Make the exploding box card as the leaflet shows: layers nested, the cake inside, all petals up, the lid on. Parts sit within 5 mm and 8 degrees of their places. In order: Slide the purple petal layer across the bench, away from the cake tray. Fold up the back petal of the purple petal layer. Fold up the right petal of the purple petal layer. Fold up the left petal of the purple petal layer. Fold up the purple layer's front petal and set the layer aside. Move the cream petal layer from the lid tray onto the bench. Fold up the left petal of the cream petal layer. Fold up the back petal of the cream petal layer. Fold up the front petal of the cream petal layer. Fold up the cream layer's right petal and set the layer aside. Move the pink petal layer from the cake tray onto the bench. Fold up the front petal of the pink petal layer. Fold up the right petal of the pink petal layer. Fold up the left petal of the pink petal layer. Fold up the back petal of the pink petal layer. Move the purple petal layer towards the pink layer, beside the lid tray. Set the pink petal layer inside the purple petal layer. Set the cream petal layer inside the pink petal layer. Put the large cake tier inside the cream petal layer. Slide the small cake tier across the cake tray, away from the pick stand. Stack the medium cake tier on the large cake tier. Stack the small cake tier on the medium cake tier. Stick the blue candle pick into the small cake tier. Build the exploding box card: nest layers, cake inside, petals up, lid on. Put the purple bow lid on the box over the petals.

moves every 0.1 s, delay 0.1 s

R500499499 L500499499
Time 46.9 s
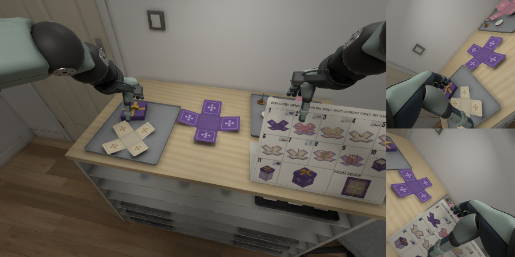C546 R565572341500600499510501599081t513490603i518589604m503590605r489590602e597521259 L459582351500600500490500400081t513510603i518411604m503411605r489410602e415519273

B501503497
B504512488
R499500499 L499500499 B508524476
B512535463
B515545453
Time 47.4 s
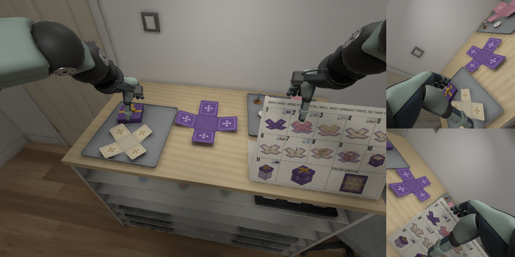C546 R565572342499600499510501599081t513490603i518589604m503590605r489590602e595521261 L459582352500600500490500400081t513510603i518411604m503411605r489410602e414519274

B519553445
B521558439
B523561435
B523562435
B523561437
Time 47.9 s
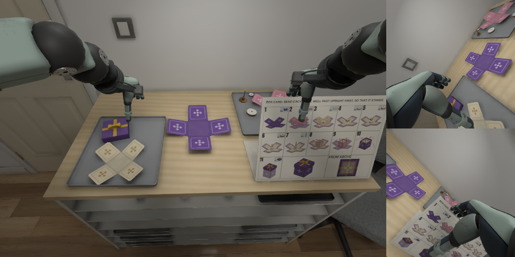C546 R565572342500600499510501599081t513490603i518589604m503590605r489590602e597521260 L459582352500600500490500400081t513510603i518411604m503411605r489410602e416519274

B521557441
B518550446
B515542455
B511532466
B507521478
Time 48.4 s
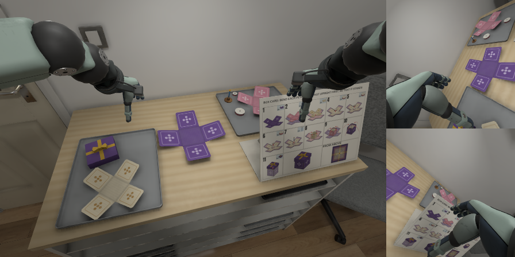C546 R566571341500600499510501599081t513490603i518589604m503590605r489590602e599521259 L460582351500600500490500400081t513510603i518411604m503411605r489410602e417519273

B503510489
hold
hold
hold
hold
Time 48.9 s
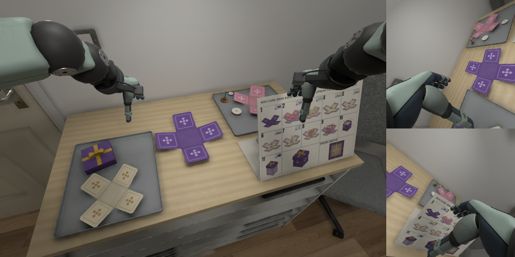C546 R565572341499600499510501599081t513490603i518589604m503590605r489590602e597521260 L459582351500600500490500400081t513510603i518411604m503411605r489410602e415519273

hold
R491504500500496500500 L502509503500503500500
R482510500500492500500 L507520507500508500500
R470519501500486500500 L512536513500513500500
R459526504500481500500 L514547518500517500500
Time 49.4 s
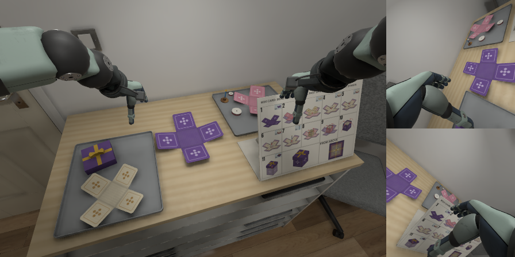C546 R558576342500600499499501600081t513490603i518589604m503590605r489590602e597522262 L462590355500600500480500402081t513510603i518411604m503411605r489410602e415523279

R456531507500480500500 L516554521500520500500
R457535510500482500500 L516556522501521499500
R463538516501485500500 L517555521501521499500
R469541520501488500500 L517555521501520499500
R474544523500490500500e484525536 L518555521500520500500
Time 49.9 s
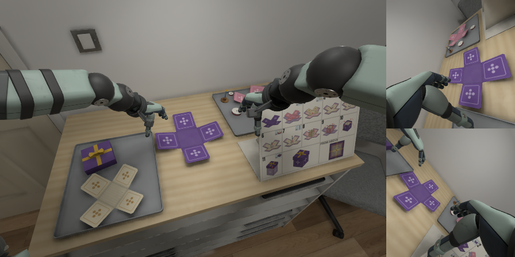C546 R538595348501600499470501595081t513490603i518589604m503590605r489590602e591528275 L470619366500600500447500415081t513510603i518411604m503411605r489410602e419538295

R476545525500492500500 L517551520500519500500
R476546526500492501500 L514541515501516500500
R475545525501492501500 L509528509501511499500
R475544524501491500500 L504513503
R474544524501491500500
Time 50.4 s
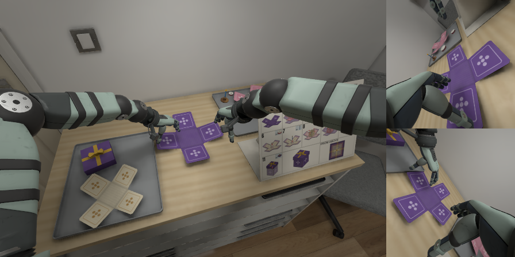C546 R524619361500600499455501589081t513490603i518589604m503590605r489590602e579542291 L476638373500600500428500430081t513510603i518411604m503411605r489410602e426551305

R475544524500492500500
R477542523500492500500 L501499499500500500500
R483533519501494500500
R489521512501496501500
R495510504
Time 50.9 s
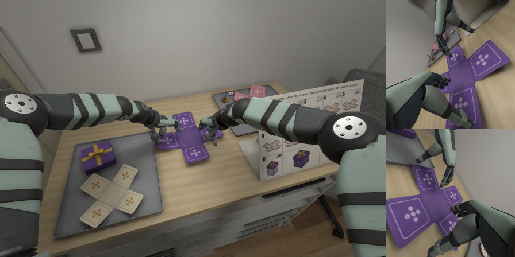C546 R514638372500600499445501583081t513490603i518589604m503590605r489590602e566558299 L476638373500600500428500431081t513510603i518411604m503411605r489410602e426551305

hold
hold
R501498499
L500499499
hold
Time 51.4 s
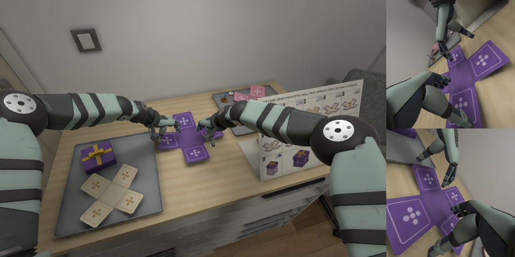C546 R513638372500600499444501583081t513490603i518589604m503590605r489590602e565559300 L476638373500600500428500430081t513510603i518411604m503411605r489410602e426551305

hold
R501499497 L501498498
R502499497
L501498498
hold
